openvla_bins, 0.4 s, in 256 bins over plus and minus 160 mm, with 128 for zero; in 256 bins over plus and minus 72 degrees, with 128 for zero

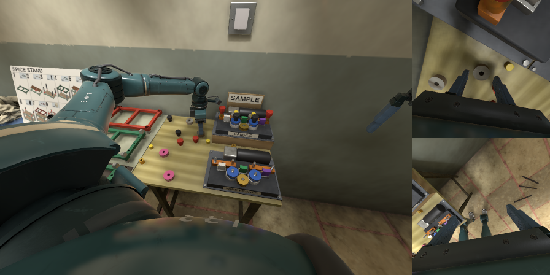R 458 -1 313, 0 72 69, 81 40 -42, 110. L -28 -46 677, 0 72 69, 10 69 -72, 55. Base. Camera 479, 0 -72 -69

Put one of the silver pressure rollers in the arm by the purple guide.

128 128 128 128 128 128 255 128 136 134 128 128 128 127 128 128 128
